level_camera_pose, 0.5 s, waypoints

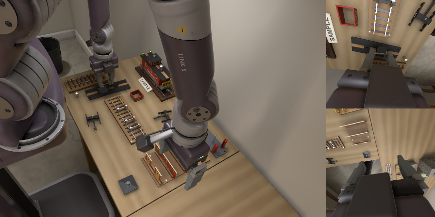R 84 506 278, 0 100 0, 53 0 -85, 94. L -162 688 737, -1 100 0, -85 -1 -53, 38. Base. Camera 1563, 7 75 66, 100 -10 0
R521627320500600500553500415094 L459672434499600500415499447038 B500500500

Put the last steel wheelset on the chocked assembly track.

R521627319500600500553500415094 L472675418500600500415500447000
